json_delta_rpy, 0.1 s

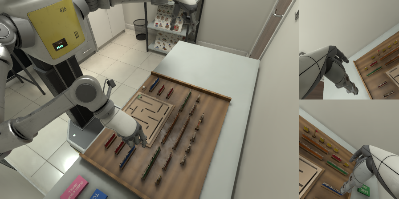R 664 -239 187, 0 0 -100, 100 1 0, 56, tips 10 1 136, 16 100 136, 7 47 81, -11 44 72. L 642 213 379, 0 0 -100, -100 0 0, 56, tips 10 -1 136, 16 -99 137, 6 -47 80, -11 -43 72. Base. Camera 865 -427 698, -35 55 -76, 86 50 -3

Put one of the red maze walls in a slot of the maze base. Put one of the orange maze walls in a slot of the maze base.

{"right": {"position": {"x": -6.2, "y": 0.2, "z": -4.6}, "grip": 0.50, "thumb": {"thumb_x": 0.3, "thumb_y": 1.4, "thumb_z": 0.4}, "index": {"index_x": 0.0, "index_y": -3.1, "index_z": 0.3}}, "left": {"position": {"x": 6.8, "y": -10.9, "z": -12.5}, "grip": 0.52, "thumb": {"thumb_x": 0.3, "thumb_y": -1.3, "thumb_z": -0.1}, "index": {"index_x": 0.1, "index_y": 2.0, "index_z": -0.2}}}
